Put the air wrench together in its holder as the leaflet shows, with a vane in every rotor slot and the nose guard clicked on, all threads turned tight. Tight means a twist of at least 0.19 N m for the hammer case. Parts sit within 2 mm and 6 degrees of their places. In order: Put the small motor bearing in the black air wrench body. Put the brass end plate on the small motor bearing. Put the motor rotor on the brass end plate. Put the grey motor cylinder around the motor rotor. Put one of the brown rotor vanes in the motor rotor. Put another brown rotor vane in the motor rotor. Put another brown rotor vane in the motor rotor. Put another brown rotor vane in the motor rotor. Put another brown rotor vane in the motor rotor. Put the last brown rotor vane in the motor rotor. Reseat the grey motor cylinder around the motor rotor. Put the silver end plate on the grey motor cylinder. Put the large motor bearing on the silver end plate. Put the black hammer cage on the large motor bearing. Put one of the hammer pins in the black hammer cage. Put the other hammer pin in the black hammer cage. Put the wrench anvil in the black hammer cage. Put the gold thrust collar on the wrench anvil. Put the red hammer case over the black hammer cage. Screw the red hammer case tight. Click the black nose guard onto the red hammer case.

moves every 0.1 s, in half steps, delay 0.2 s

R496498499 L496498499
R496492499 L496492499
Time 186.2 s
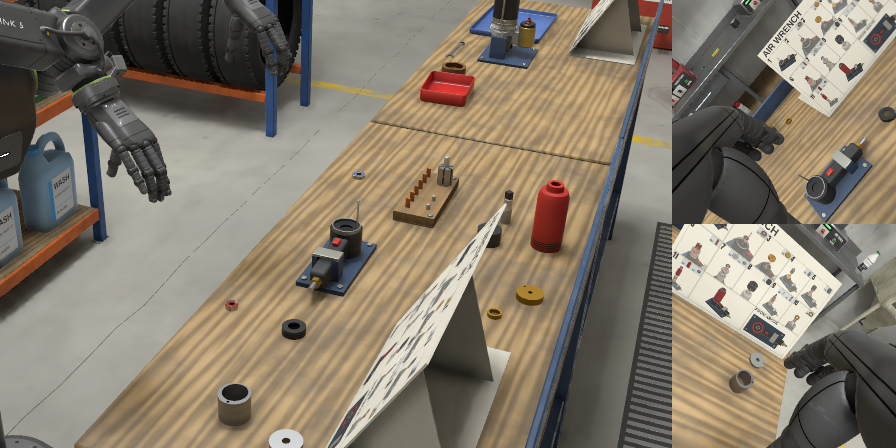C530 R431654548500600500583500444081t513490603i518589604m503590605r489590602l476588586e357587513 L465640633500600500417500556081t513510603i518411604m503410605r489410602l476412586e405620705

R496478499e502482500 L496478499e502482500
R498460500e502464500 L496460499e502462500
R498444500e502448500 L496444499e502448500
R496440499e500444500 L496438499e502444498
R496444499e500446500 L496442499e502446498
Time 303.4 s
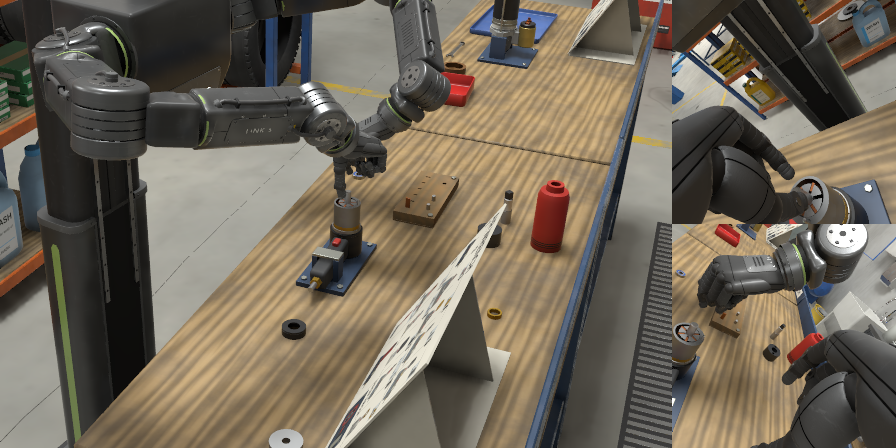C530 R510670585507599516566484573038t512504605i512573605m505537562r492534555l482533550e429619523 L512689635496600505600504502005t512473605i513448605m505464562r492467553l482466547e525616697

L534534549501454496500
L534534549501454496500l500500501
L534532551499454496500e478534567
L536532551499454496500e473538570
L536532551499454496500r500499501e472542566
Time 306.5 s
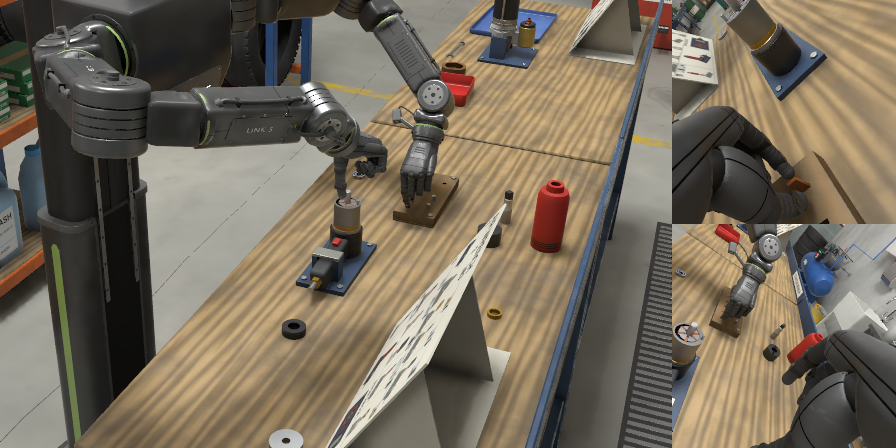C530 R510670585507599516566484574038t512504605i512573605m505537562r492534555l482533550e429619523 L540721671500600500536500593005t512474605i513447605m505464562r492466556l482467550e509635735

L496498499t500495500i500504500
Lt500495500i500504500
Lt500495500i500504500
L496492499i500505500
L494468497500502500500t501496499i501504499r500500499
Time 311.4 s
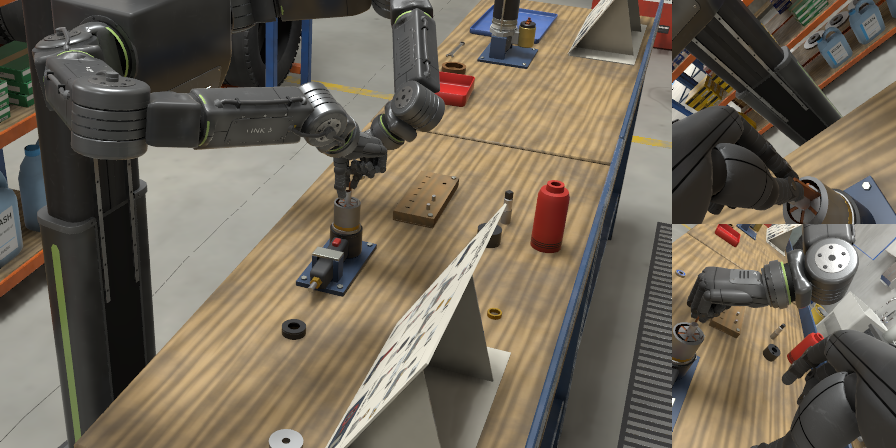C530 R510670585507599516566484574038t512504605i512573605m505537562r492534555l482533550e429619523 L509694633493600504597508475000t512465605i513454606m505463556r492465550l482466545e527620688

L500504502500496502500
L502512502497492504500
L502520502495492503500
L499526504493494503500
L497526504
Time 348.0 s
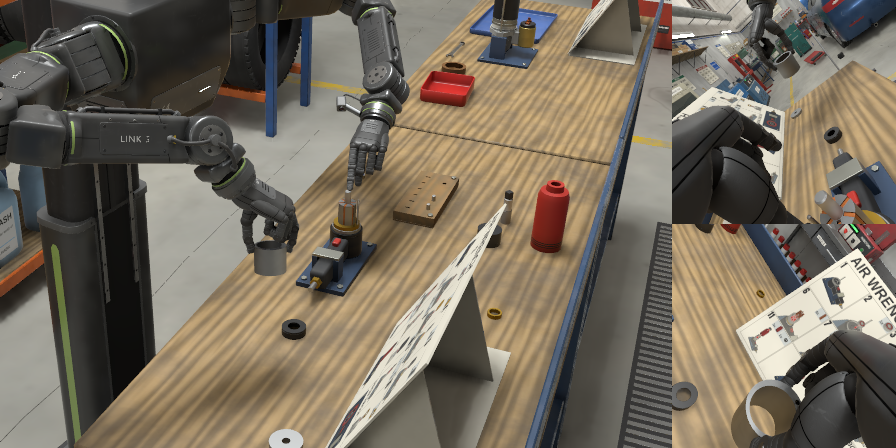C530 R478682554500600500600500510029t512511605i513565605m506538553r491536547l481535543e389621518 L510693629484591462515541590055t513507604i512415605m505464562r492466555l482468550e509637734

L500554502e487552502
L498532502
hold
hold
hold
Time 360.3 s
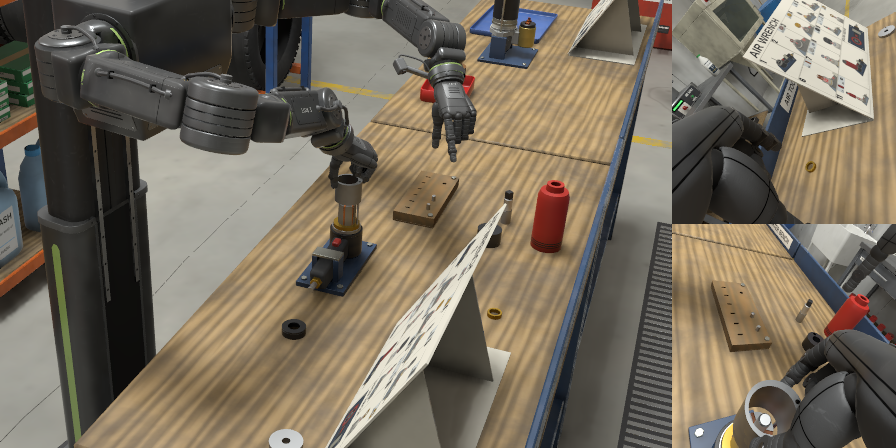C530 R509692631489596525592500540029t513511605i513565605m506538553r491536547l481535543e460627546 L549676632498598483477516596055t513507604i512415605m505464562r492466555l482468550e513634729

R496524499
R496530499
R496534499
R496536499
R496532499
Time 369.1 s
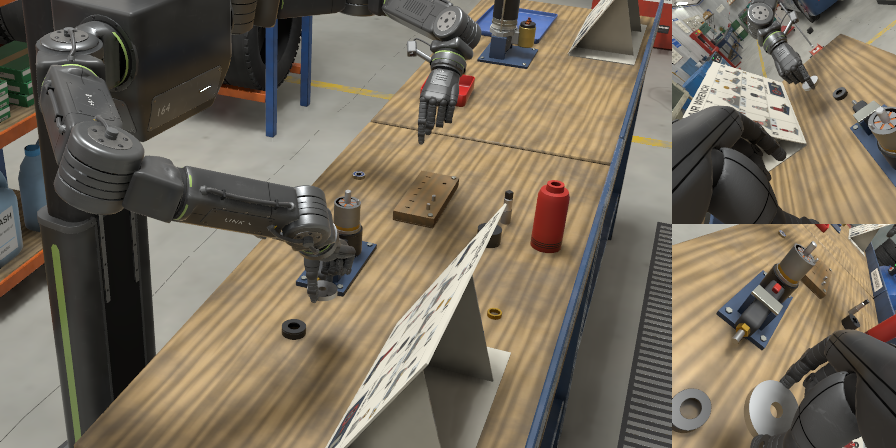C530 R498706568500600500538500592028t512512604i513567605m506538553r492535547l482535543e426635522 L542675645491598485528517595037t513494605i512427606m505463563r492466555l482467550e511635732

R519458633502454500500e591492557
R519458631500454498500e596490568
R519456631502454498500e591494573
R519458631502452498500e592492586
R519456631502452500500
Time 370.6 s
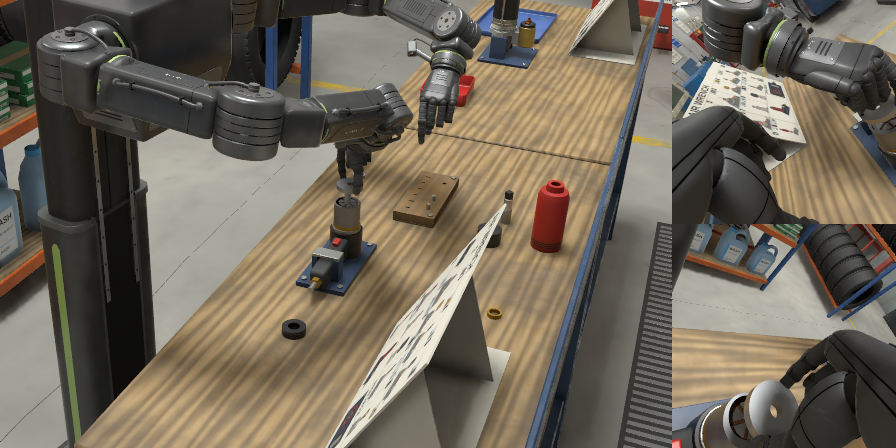C530 R509694631499600501462499592028t512512604i513567605m506538553r492535547l482535543e468635560 L542675645491598485528517595037t513494605i512427606m505463563r492466555l482467550e511635732

hold
R494498497
R495498495
hold
hold
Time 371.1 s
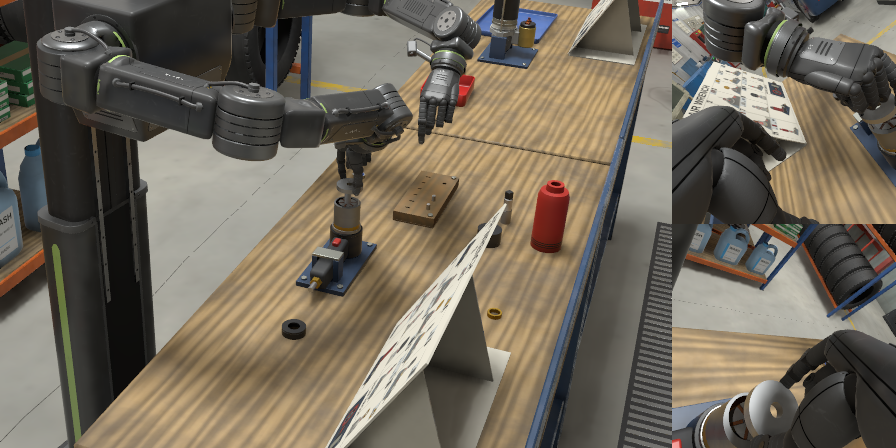C530 R508694631500600501462499592028t512512604i513567605m506538553r492535547l482535543e468635560 L542675645491598485528517595037t513494605i512427606m505463563r492466555l482467550e511635732

hold
R494500499498498500500
R492502499
hold
R494504499
R496504497
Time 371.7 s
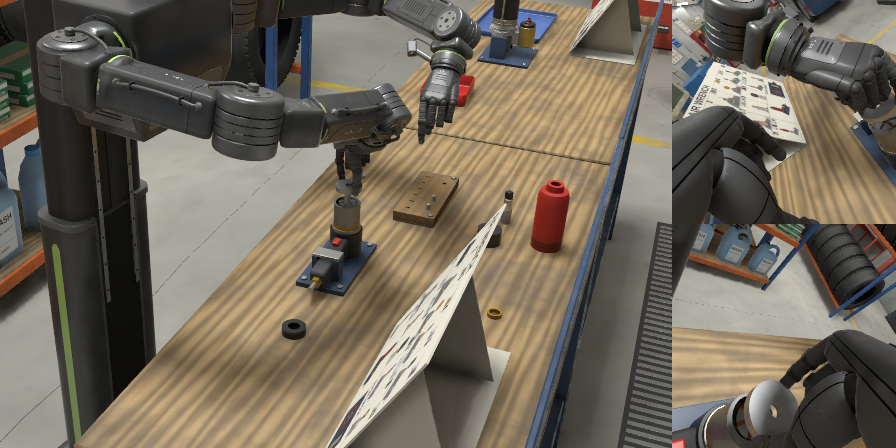C530 R508694631500600500461500592028t512512604i513567605m506538553r492535547l482535543e468635560 L542675645491598485528517595037t513494605i512427606m505463563r492466555l482467550e511635732

R498506498
R498506500
R498506500
R496504499
hold
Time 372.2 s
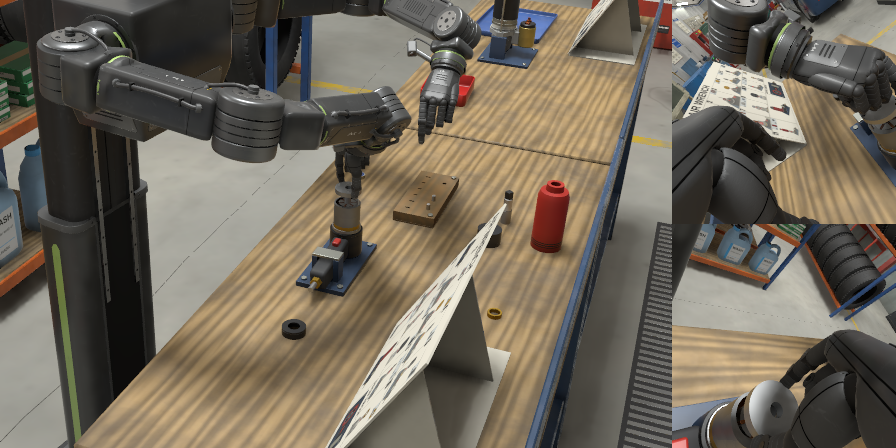C530 R508695631500600500461500592028t512512604i513567605m506538553r492535547l482535543e468636560 L542675645491598485528517595037t513494605i512427606m505463563r492466555l482467550e511635732

hold
hold
R498506500500500502500
R498512500
R498516500
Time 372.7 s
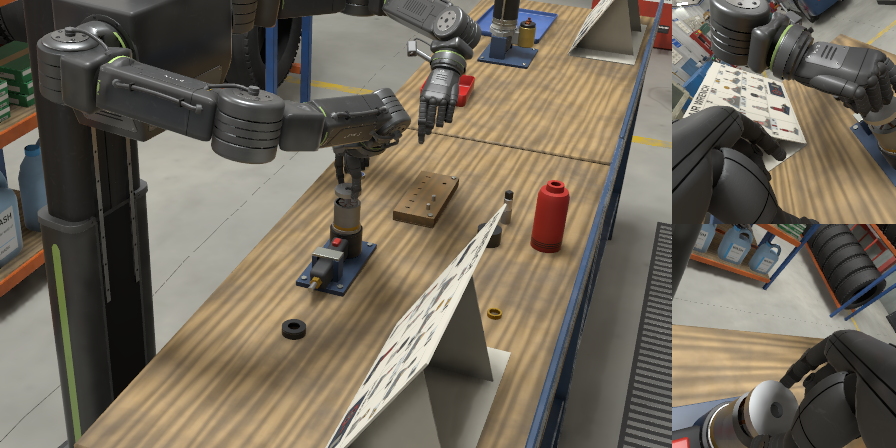C530 R508696631500600500461500592028t512512604i513567605m506538553r492535547l482535543e468636560 L542675645491598485528517595037t513494605i512427606m505463563r492466555l482467550e511635732

R498516500
R496516499
R496516499
R496512499
hold
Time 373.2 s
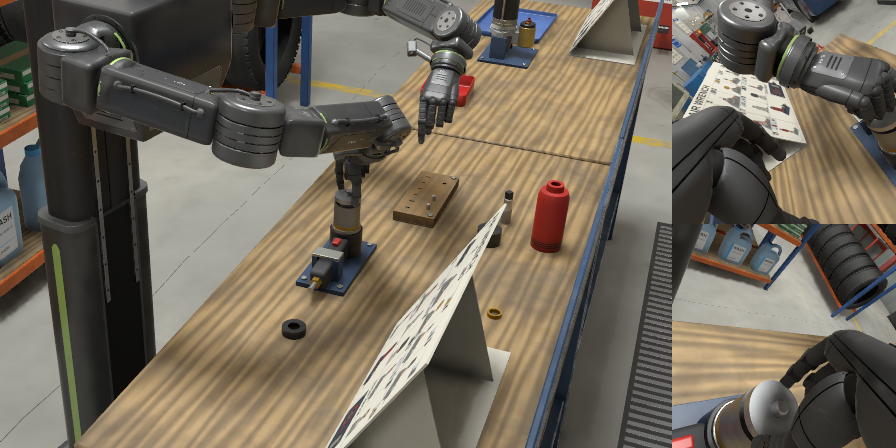C530 R508699631499600500461499592028t512512604i513567605m506538553r492535547l482535543e468638561 L542675645491598485528517595037t513494605i512427606m505463563r492466555l482467550e511635732

hold
hold
R496498499500498500500t501510499i501490499r500501500 L487516528502494500500t500498500i500501500
Rt500503500i500496500 L475534559504488499500t500496500i500503500
Rt500499500i500501500r500499500 L464554589506482499500t500496500
R496494499t500499500i500501500r500499500 L457562604508480499500t500496500i500503500
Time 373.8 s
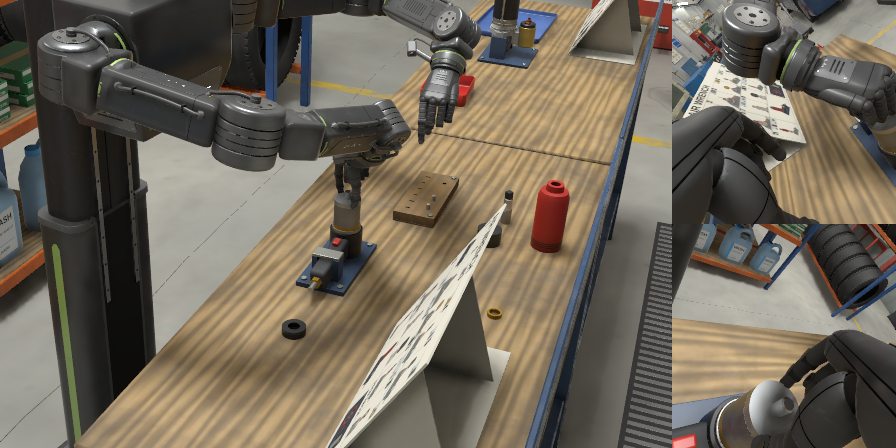C530 R508701631499600500461499592028t512512604i513567605m506538553r492535547l482535543e468639561 L542675646491598485527517595036t513494605i512427606m505463563r492466555l482467550e511635733

R497478495500506500500t500498500i500502500 L454566612508478499500t500496500i500503500
R496458487500514498500t500498500i500502500e494472479 L453568614511478498500i500503500
R496452477502526498500t500495500i500505500m500500501r500500501l500500501e483464460 L453568614511478498500t500501500i500500499
R494458464505536497500i500504500m500499505r500498502 L453568614511478498500t500495499i501505499m500500498r500500499l500500499
R493464460505542497500m500499506r500499505l500498504 L453568614509478497500t500499500i500502500m500500499r499500500l500500501
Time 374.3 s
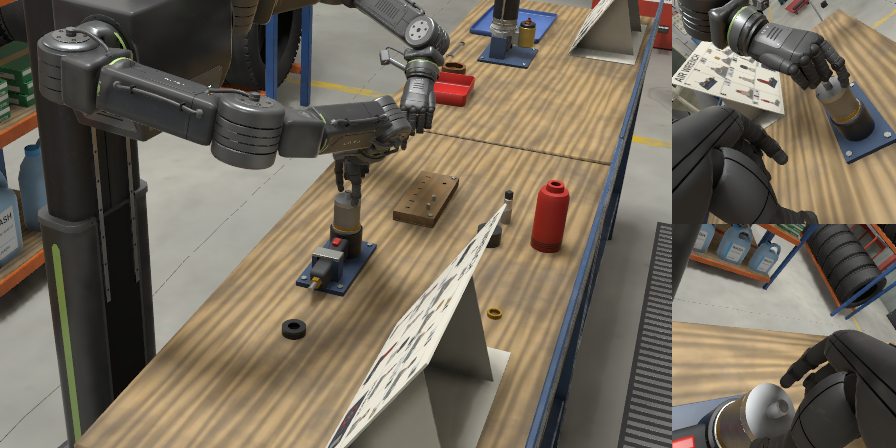C530 R508698630499600500463499593032t512509605i513570606m506538553r492535547l482535543e468638559 L534688667494599489513512598028t513488605i512432606m505463563r492466555l482467550e494632748

R492468456505544497500m500499506l500499503 L453568616509478497500t500497500i500504500l500500501
R493468458506546499500m500500504r500500503l501499505 L453568616509478497500t500501500i499500500m500500501r500500501
R493468458506546499500m500500503r500500502e457466446 L455570616509478496500e431480524
R493468458506546499500r500500502l501499502 L455570616509476496500i500499500
R494468456507546497500l500500501 L456570610509478496500
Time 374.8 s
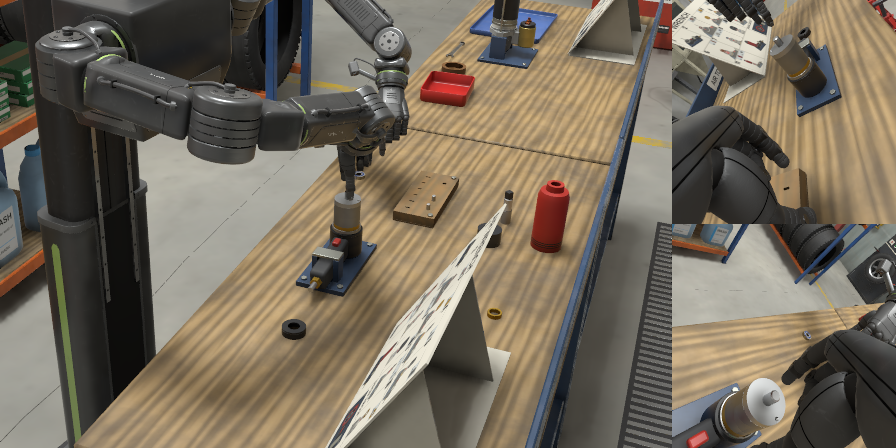C530 R507690623501600503491497600038t512505605i513573606m506536561r492534552l482533547e461631547 L525703691497600494497506600024t513486604i513435605m505463562r491466555l482467550e477625757

R494468456507546497500r500500502l500500501 L461568591507482497500
R492470456506546499500 L472564566507488497500
R494468456506546499500e455450468 L483546538504492499500
R494470456506544499500
R493468458508544499500
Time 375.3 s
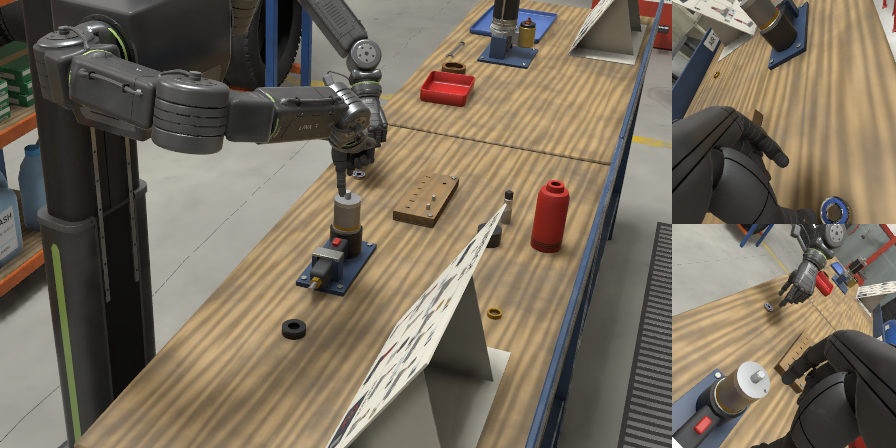C530 R506684614505600506524493597038t512505604i513573606m506536562r492533555l482533550e451623537 L517718712500600499482501598025t513487604i513435605m505463563r492466556l482467550e467624760

R491468458508544499500
R493468458508546501500
R493468458508546501500e462428497
R493468458508546501500e463424503
R493468458508546501500e461434503
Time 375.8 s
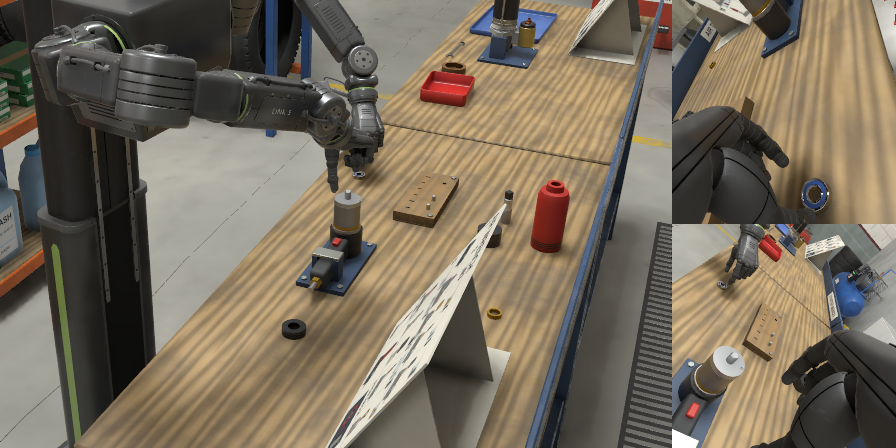C530 R505677604508599510557487581038t512505604i513573606m506536562r492534555l482533550e440609531 L516721714500600500481500598025t513487604i513435605m505463563r492466556l482467550e467625760

R491468458508544501500e456456494
R493468460508542501500e458482486
R495476471506530501500
hold
R497496495502506500500
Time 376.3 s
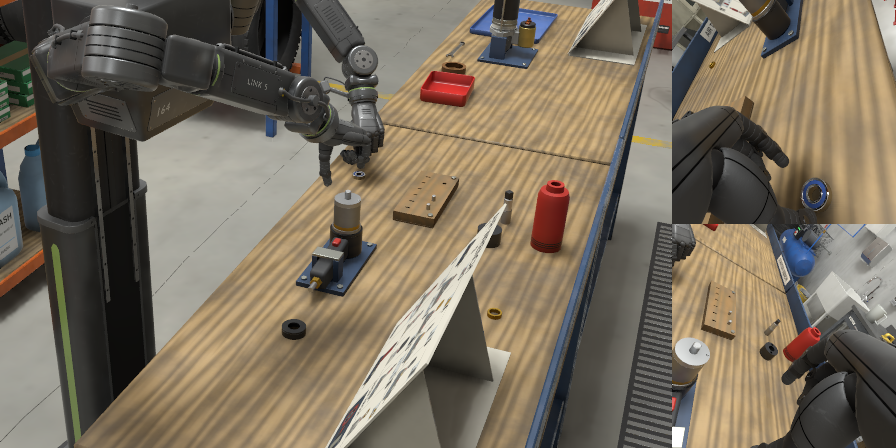C530 R505670596510599513580484558038t512505604i513573606m506536562r492534555l482533550e431600530 L516721714500600500481500598025t513487604i513435605m505463563r492466556l482467550e467625760

hold
hold
hold
hold
hold
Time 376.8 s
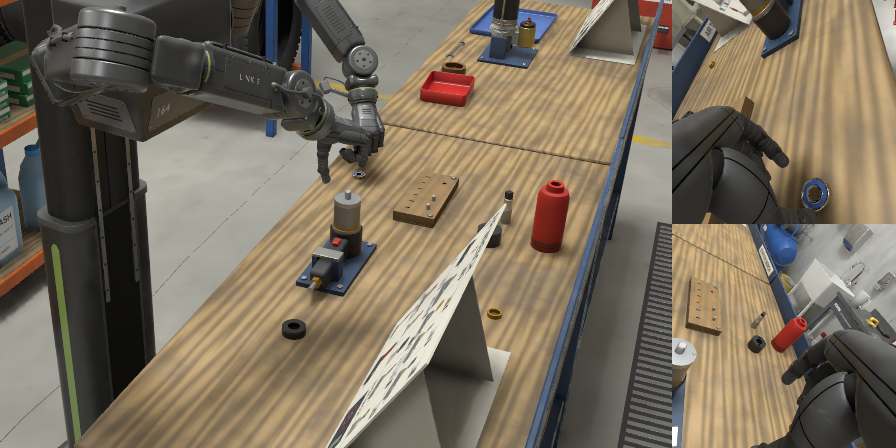C530 R505669595511598514582483554038t512505604i513573606m506536562r492534555l482533550e430600530 L516721714500600500481500598025t513487604i513435605m505463563r492466556l482467550e467625760

R496500499
R496502499
L496498497
L496498497
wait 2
L498520500
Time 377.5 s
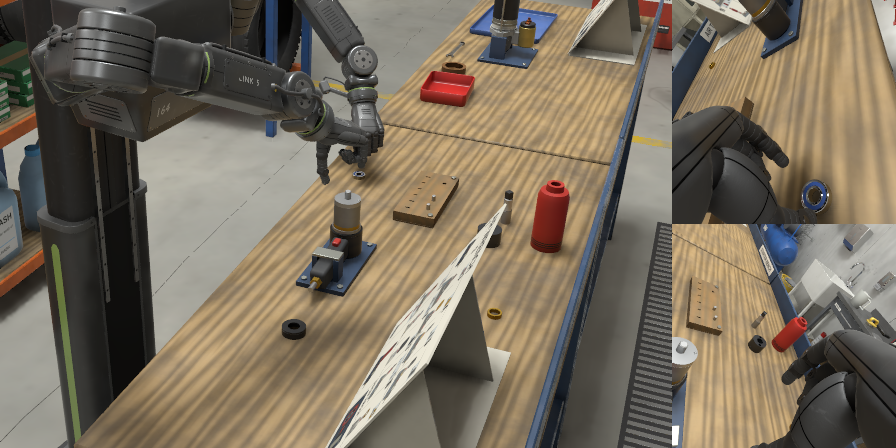C530 R504670595511598514582483554038t512505604i513573606m506536562r492534555l482533550e430601529 L516721714500600500481500598025t513487604i513435605m505463563r492466556l482467550e467625760

L500540500
L500550500
L500544500
L498528500
L496512499
hold
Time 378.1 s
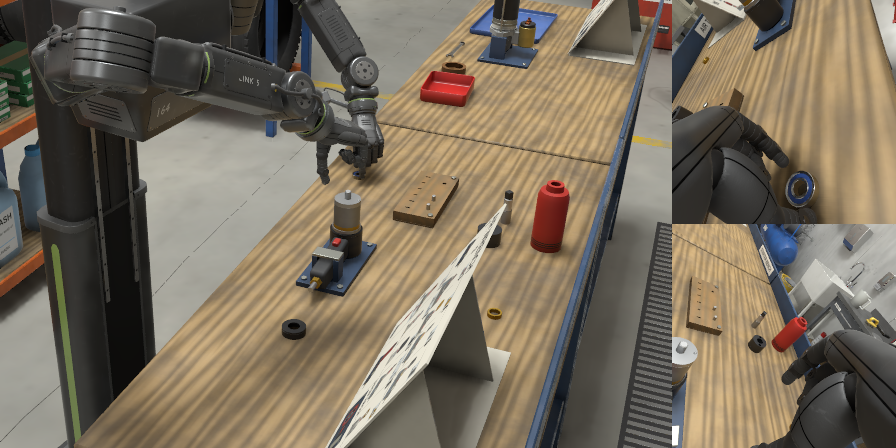C530 R505670595511598514582483554038t512505604i513573606m506536562r492534555l482533550e430601529 L517729714500600500481500598025t513487604i513435605m505463563r492466556l482467550e472629759

hold
hold
Lt500497500i500502500
Lt500495500i500505500
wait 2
L498502502t501496500i501505500
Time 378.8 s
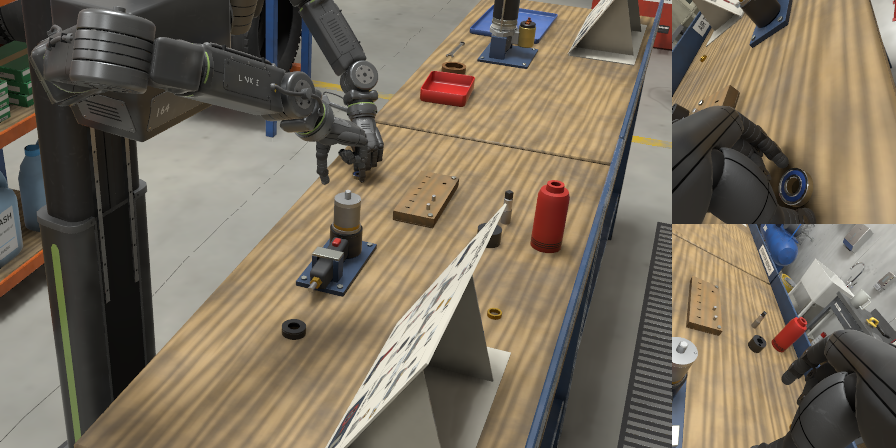C530 R504670595511598514582483554038t512505604i513573606m506536562r492534555l482533550e430601529 L516729714500600500481500598023t512485604i512436605m505463563r492466556l482467550e472629759

hold
Lt500496500
Lt500496500i500505500
Lt500496500
Lt500495500i500505500
Lt500495500i500506500
Lt500495500
Lt500495500i501507500
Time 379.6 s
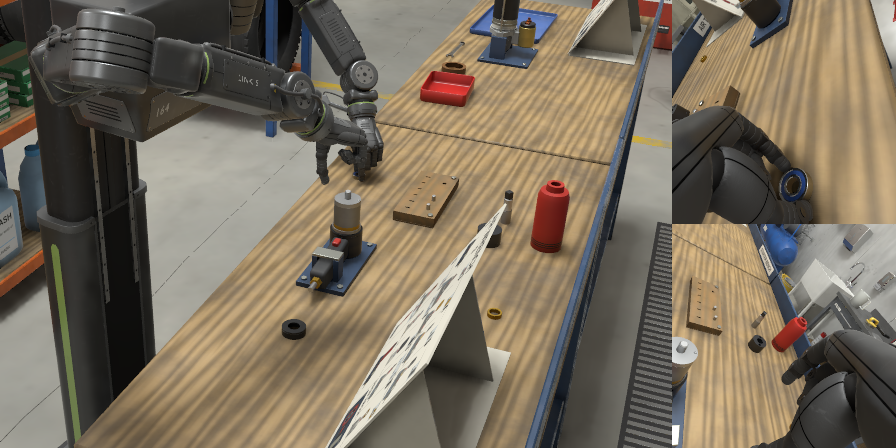C530 R504670595511598514582483554038t512505604i513573606m506536562r492534555l482533550e430601529 L516729714500600499481501598015t512479605i512439606m505463562r492466556l482467550e472629759

Lt500498499i501506499
Lt501493498i502510498m500500498r500500498l500500498
Lt501491498i502512497m500500497
Lt501492498r500500497l501500498
Li501512497m500500497l501500498
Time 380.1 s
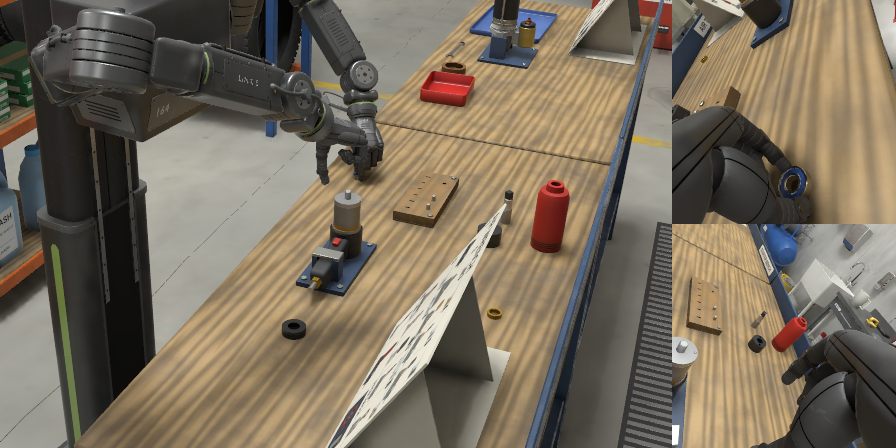C530 R504670595511598514582483554038t512505604i513573606m506536562r492534555l482533550e430601529 L517729714500600499481501598013t513477604i512440606m505463561r492466555l482467549e472629759

Lr500500498
Lt501492498m500500497r500500498l500500498
hold
Lm500500497r500500498l500500498
hold
L497492491502504500500m500500498r500500498l500500498
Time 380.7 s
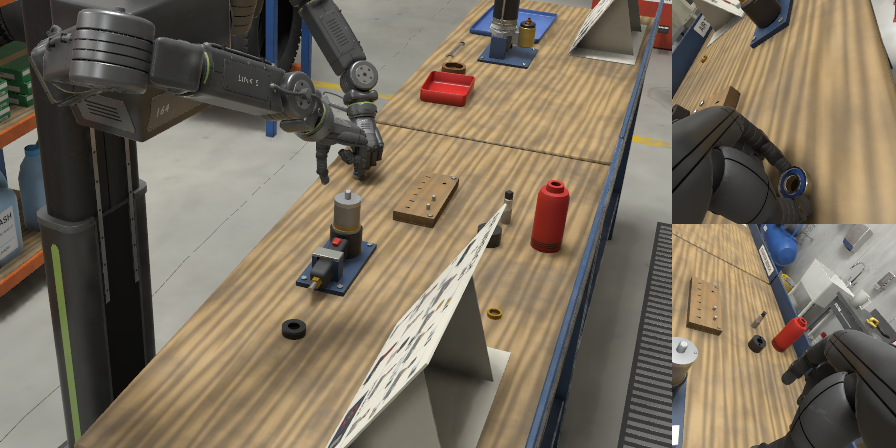C530 R504670595511598514582483554038t512505604i513573606m506536562r492534555l482533550e430601529 L516729714500600499481501598012t513477604i512441605m506463555r492466550l482467546e472629759

L494472475502508500500
L492452442500514500500m500499498r500499498l500499499
L488438410500522500500
L486434386500528500500
L484434373500530500500
L485436369500530500500t500491498r499499499l500499499
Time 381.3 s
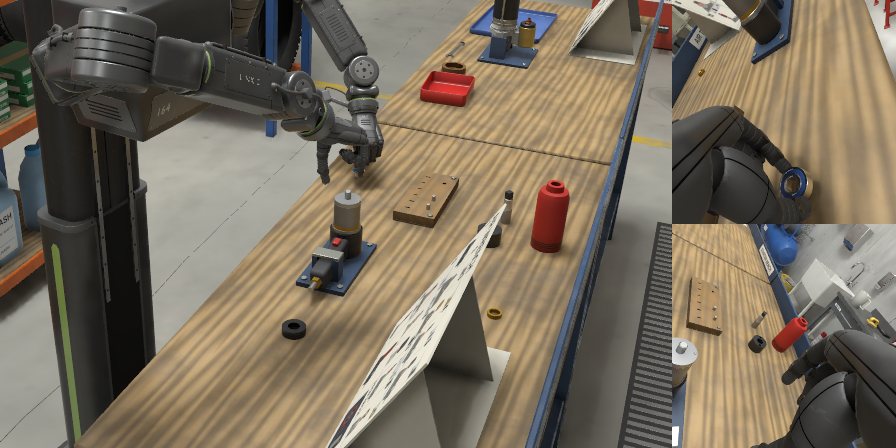C530 R505670595511598514582483554038t512505604i513573606m506536562r492534555l482533550e430601529 L516723707500600500488500599013t513478604i512442605m506462553r492466548l482466544e472627759

L485436369498530500500
L485436369498532500500
L485436369498532500500
L483436369498532500500
L485436369498530500500
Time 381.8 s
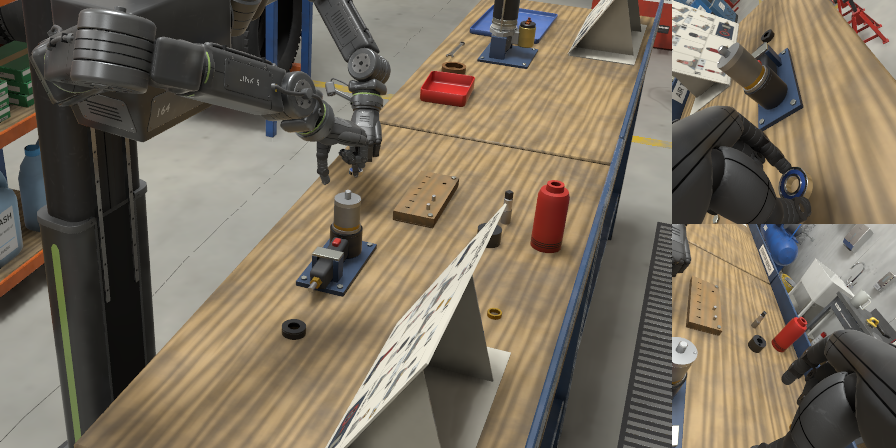C530 R505670595511598514582483554038t512505604i513573606m506536562r492534555l482533550e430601529 L513708677500600500512500599013t513478604i512442605m506462553r491465547l482465543e486629754

L483436369500530502500
L485436369500530502500e600534416
L484436371498530500500
L484436371498532500500
L486460388498526500500
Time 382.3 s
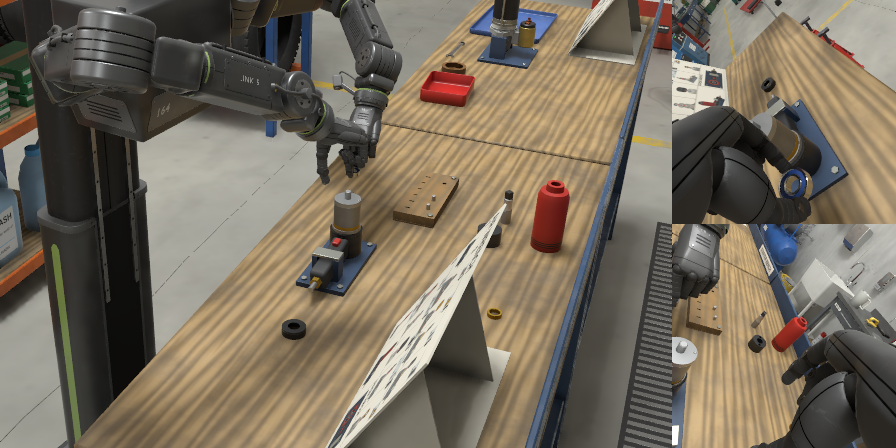C530 R504670595511598514582483554038t512505604i513573606m506536562r492534555l482533550e430601529 L510697653499600500532500595013t512478604i512442605m506462553r491465547l482465543e501636743

L486502418498520500500
L490528454
L493528481
hold
hold
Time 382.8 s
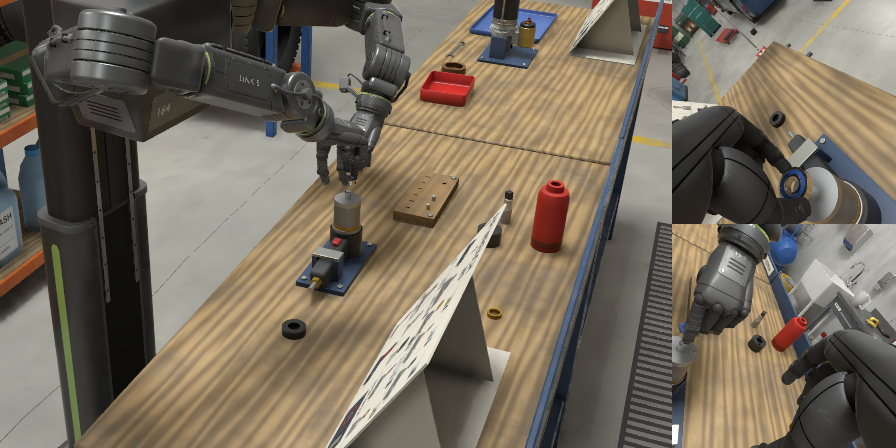C530 R504670594511598514582483554038t512505604i513573606m506536562r492534555l482533550e430600529 L508692631499600500548501588013t512478604i512442605m506462553r491465547l482465543e516642724

hold
hold
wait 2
L500500502
hold
hold
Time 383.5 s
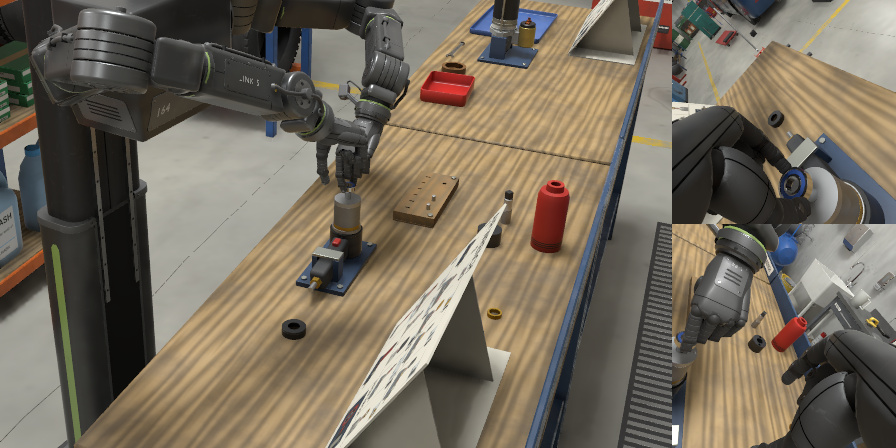C530 R504670595511598514582483554038t512505604i513573606m506536562r492534555l482533550e430601529 L508693631500600499548501588013t512478604i512442605m506462553r491465547l482465543e516642724

hold
L498500500504500501500
L496502499506500499500
L496502499
L496504499
L498504502
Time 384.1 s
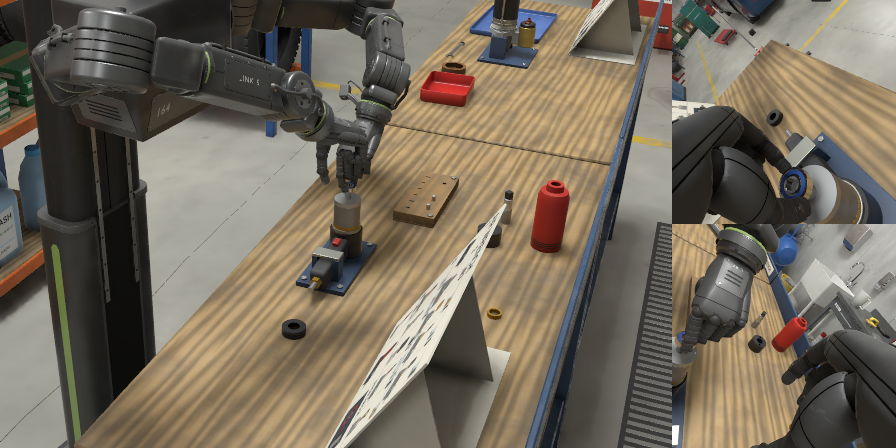C530 R504670595511598514582483554038t512505604i513573606m506536562r492534555l482533550e430601529 L508694631500600501548499588013t512478604i512442605m506462553r491465547l482465543e516642723

L498506502
L498506502
L498506500
hold
hold
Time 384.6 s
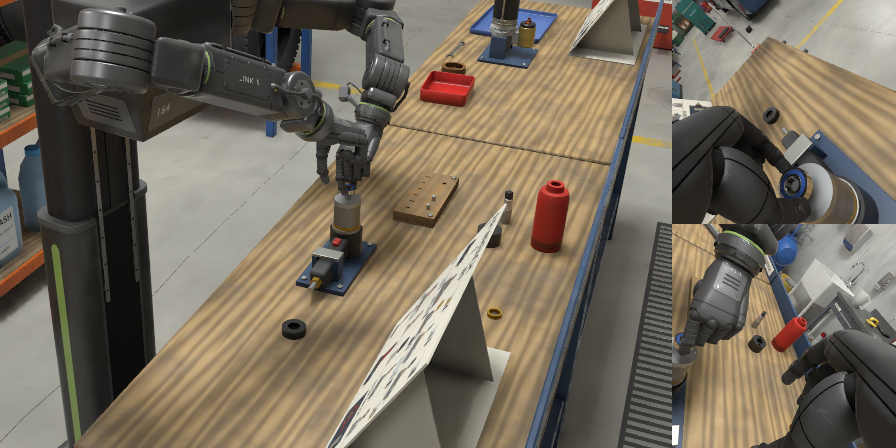C530 R504670595511598514582483554038t512505604i513573606m506536562r492534555l482533550e430601529 L508695631500600502548499588013t512478604i512442605m506462553r491465547l482465543e516642723

hold
hold
L496504501
L496510501498502498500
L496514501
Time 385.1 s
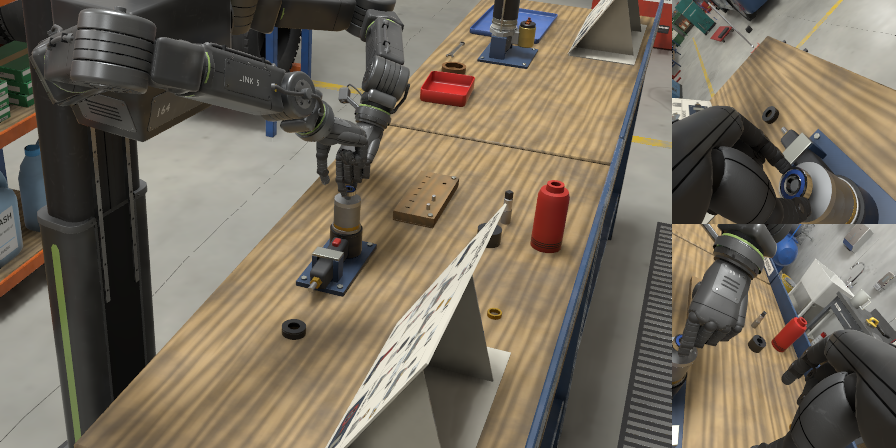C530 R504670595511598514582483554038t512505604i513573606m506536562r492534555l482533550e430601529 L508696631500600502548499588013t512478604i512442605m506462553r491465547l482465543e516643723

L496514499498500498500
L498510500
hold
hold
hold
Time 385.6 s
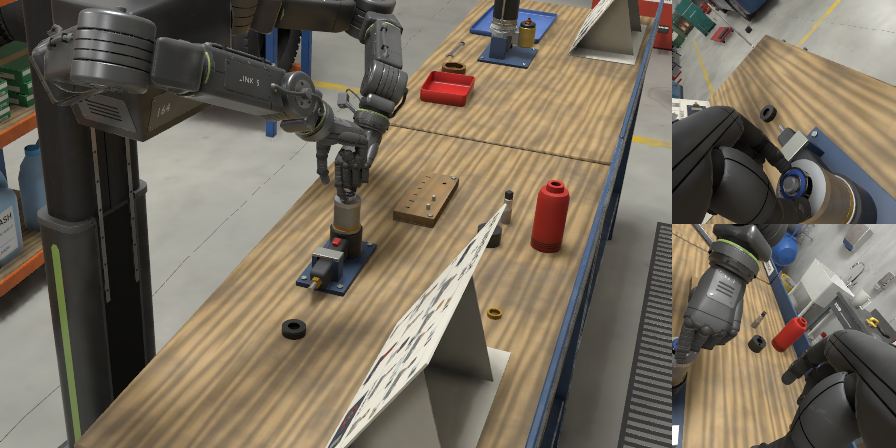C530 R504670595511598514582483554038t512505604i513573606m506536562r492534555l482533550e430601529 L508698631501600501548499587013t512478604i512442605m506462553r491465547l482465543e516644723

Lt501495499i501505499
Lt500501500i500501500
Li500499500
L498496500t500501500i500498500
L502474502t500502500i500497500
L513452504t500503500i500497500
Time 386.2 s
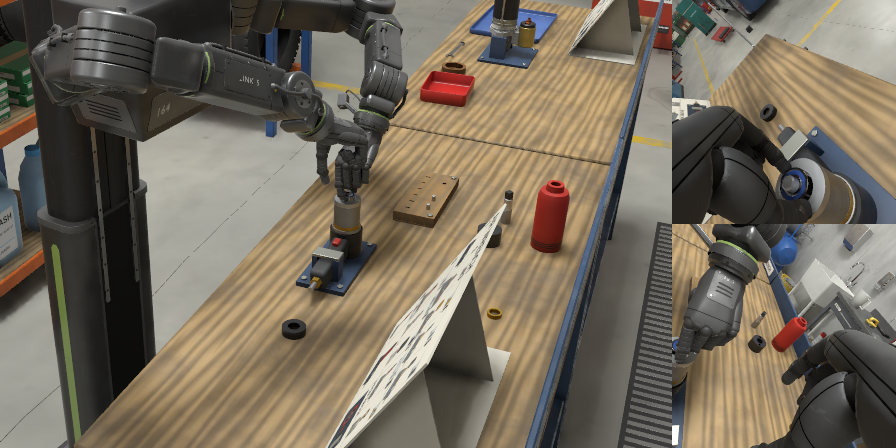C530 R504670595511598514582483554038t512505604i513573606m506536562r492534555l482533550e430601529 L508698631501600501548499587015t512480605i512441605m506462553r491465547l482465543e516644723

L549462513500496500500t500509500i500492500m500501504r500501503l500500502
L584492521500494500500t500513500i500488500m500500505l500501503
L613520528500492500500t500513500i500488500m500500505r500502504l500502505
L624534532500492500500m500500505r500501505e500506498
L626540533500490500500m500501504r500500504l500500502e506508487
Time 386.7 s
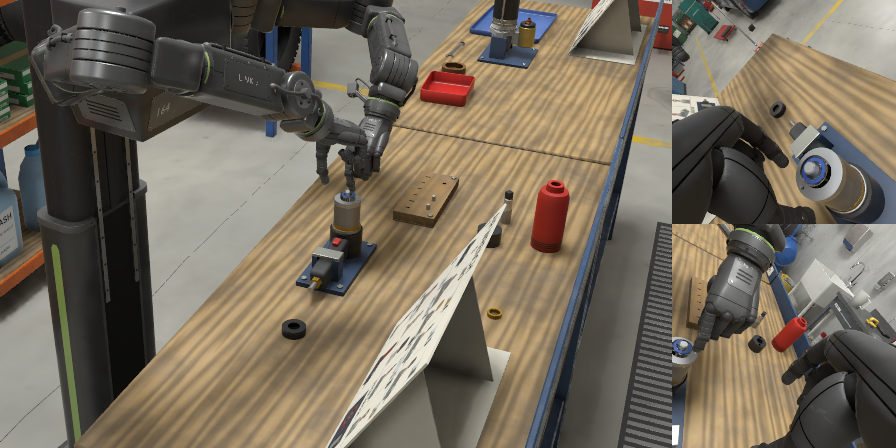C530 R504670595511598514582483554038t512505604i513573606m506536562r492534555l482533550e430601529 L517694633501600501547499588031t512490605i512430606m506463557r491466550l482466545e515642724

L626542533500490500500m500501503r500499503l501500501e510510479
L624542532500490498500l501500501
L624542532500490498500m500500501r500500501
L626542533500490498500l500500501
L626542533500490498500l500500501
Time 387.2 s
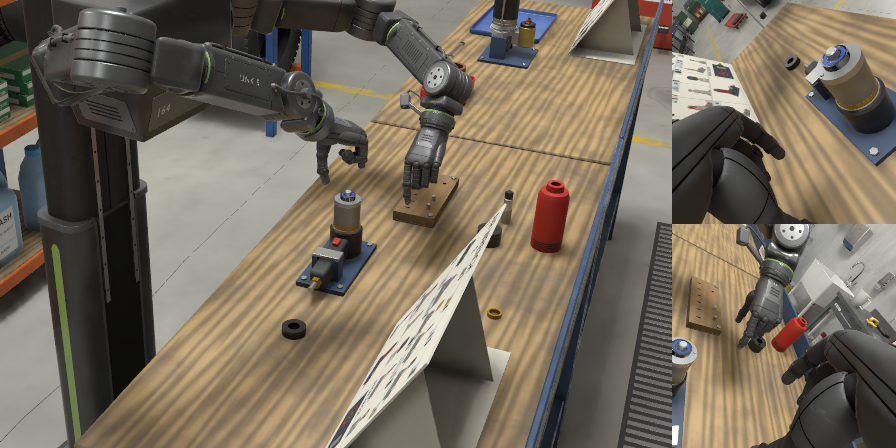C530 R504670595511598514582483554038t512505604i513573606m506536562r492534555l482533550e430600529 L544702640499600500541500591039t512496605i512425605m506464562r492466555l482467549e517645720

L627542531500490498500
L621542530500492498500
L597546524500492498500
L570550519
L537538509
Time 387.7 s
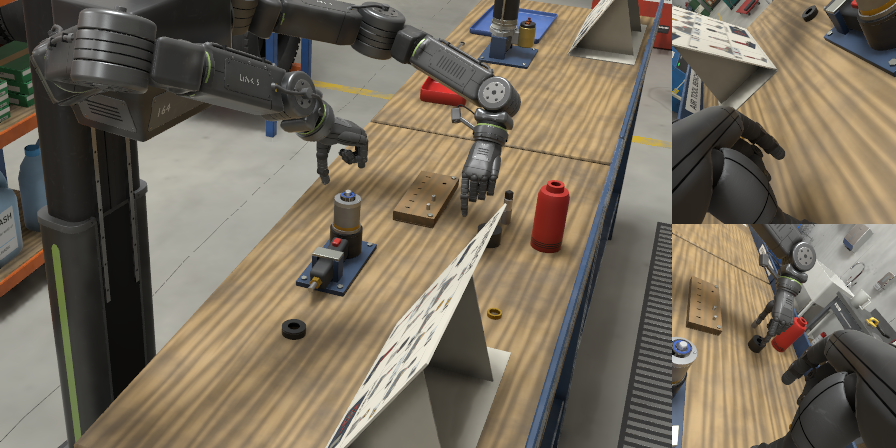C530 R505670595511598514582483554038t512505604i513573606m506536562r492534555l482533550e430600529 L571711646499600499535501594039t512496605i512425605m506464562r492466555l482467550e522651705

hold
hold
hold
hold
hold
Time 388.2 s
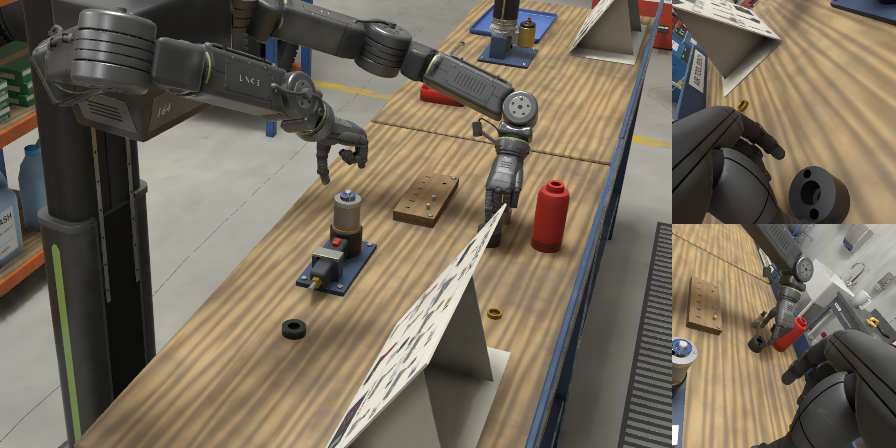C530 R504670595511598514582483554038t512505604i513573606m506536562r492534555l482533550e430600529 L578717648499600500533501594039t512496605i512425605m506464562r492466555l482467550e523653697

hold
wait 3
L494518499
L494538499500498498500
L494548499
L496542501
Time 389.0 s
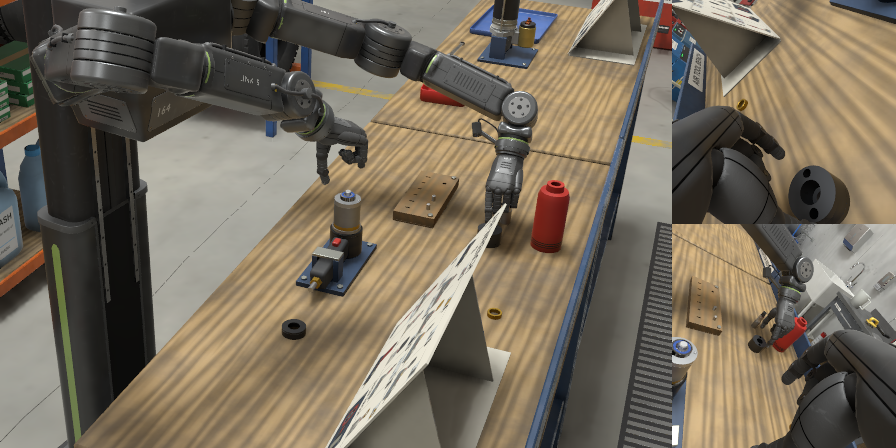C530 R504670595511598514582483554038t512505604i513573606m506536562r492534555l482533550e430600529 L577718648500600500533500594039t512496605i512425605m506464562r492466555l482467550e523654696

L496526501
L496512501
hold
hold
hold
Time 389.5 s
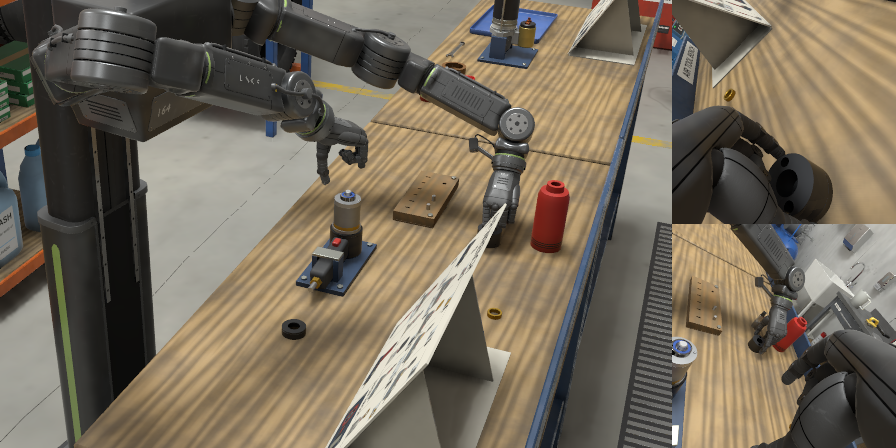C530 R504670595511598514582483554038t512505604i513573606m506536562r492534555l482533550e430600529 L577725648500600500532500595039t512496605i512425605m506464562r492466555l482467550e522657693

Lt500499500i500502500
Lt500496500i500504500
L498498498
Li500504500
Lt500497500i500504500
Lt500497500i500504500
L496496501t500497500i500505500
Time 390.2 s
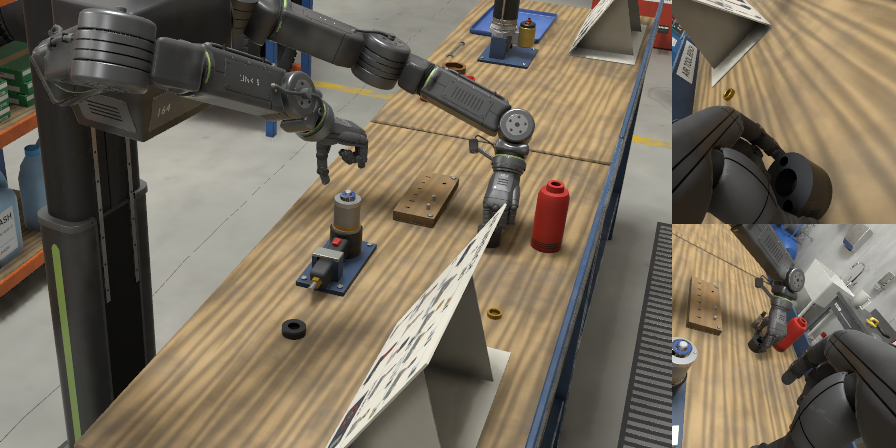C530 R504670595511598514582483554038t512505604i513573606m506536562r492534555l482533550e430600529 L578726648500600500532500595033t512493605i512430605m506464562r492466555l482467550e522657692

Lt500496500i500505500
Li500502500
L496498501t501500500i501502500
Lt501493499i502509499m500500499r500500499
Lt501486498i502516497m500500497r500500497l500500498
L494494499t501482497i502519496l501500498
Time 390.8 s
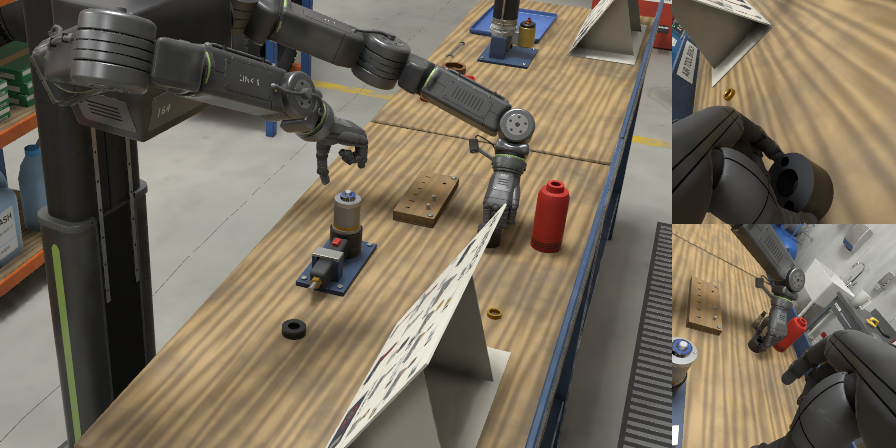C530 R504670595511598514582483554038t512505604i513573606m506536562r492534555l482533550e430600529 L578726648500600500532500595028t512489605i513433606m506464562r492466555l482467550e522657693

L478476496500498500500m500500497e501484541
L457452490500496500500t502481497i502519496m500500497r500500498l501499498
R496498501 L424434484500492500500r500500498
L396422477500488500500m500500497r500500498l500500498
L377420472498486500500
L370420469498486502500m500500498r500500498l500500498
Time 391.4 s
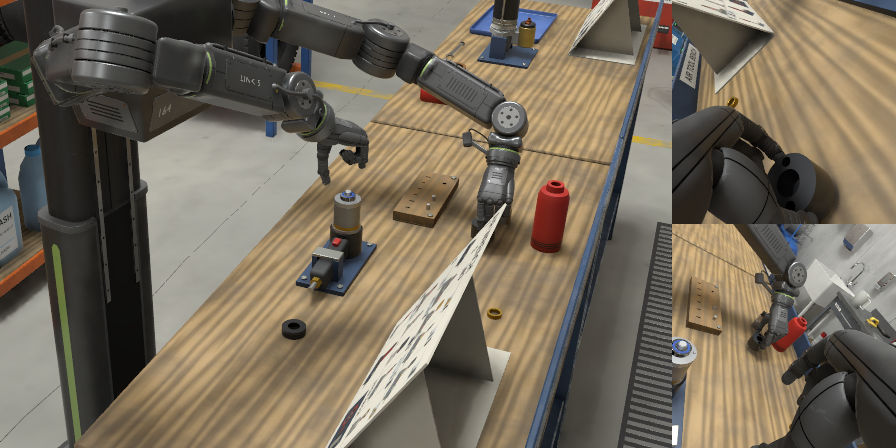C530 R505670595511598514582483554038t512505604i513573606m506536562r492534555l482533550e430600529 L571719646501600501530499596027t513489605i513435605m506464557r492466551l482466546e520652709

L370422469498486502500
L370424467498486502500m500499498r500499498l500499498
L370424469498486502500e479460549
L370424469498486502500e483464538
L371422469498486502500e487470526
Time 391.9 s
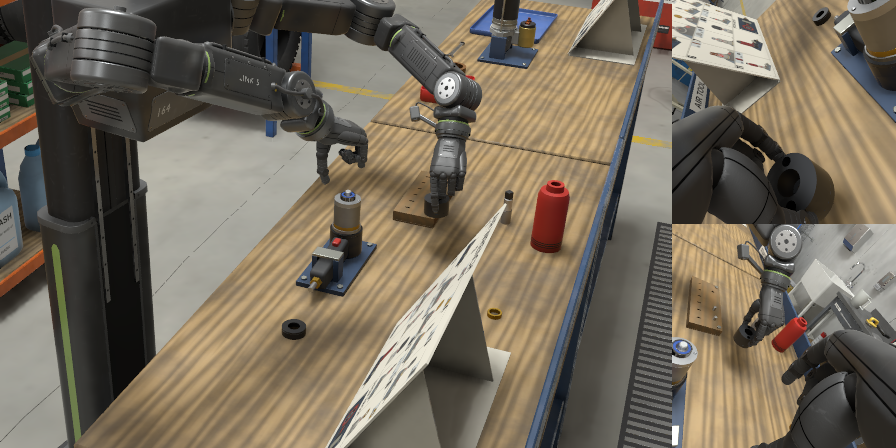C530 R504670595511598514582483554038t512505604i513573606m506536562r492534555l482533550e430600529 L547705641502600501520499598027t513489605i513435605m506463554r492466549l482466544e515645724

L372424467500484502500r500499499l500499499e493476517
L372424467500484502500e501476504
L378432468500486502500
L403472476500490502500
L434512484500494502500
